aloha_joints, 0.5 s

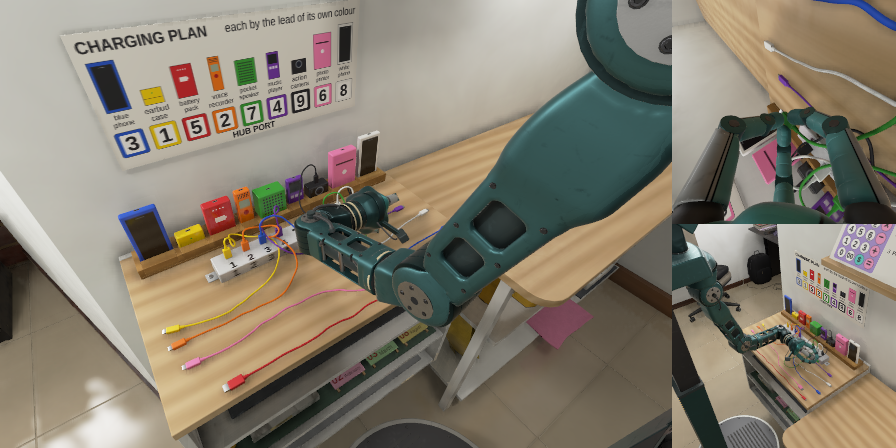R joints -9 11 67 -87 -96 -39, 488 -166 66, 43 -74 -52, 44 68 -59, 8, tips 0 -9 149, 12 7 152, -12 7 152. Torso joints 752. Base. Camera 10 283 592, 61 -42 -67, -55 -83 1
[-0.150, 0.184, 1.163, -1.523, -1.671, -0.679, 0.05, 0.000, -0.009, 0.149, 0.012, 0.007, 0.152, -0.012, 0.007, 0.152, 0.752, 0.000, 0.000, 0.000]

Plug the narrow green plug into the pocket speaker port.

[-0.172, 0.308, 0.868, -1.493, -1.693, -0.402, 0.00, 0.000, -0.009, 0.150, 0.006, 0.004, 0.149, -0.007, 0.004, 0.149, 0.752, 0.000, 0.000, 0.000]
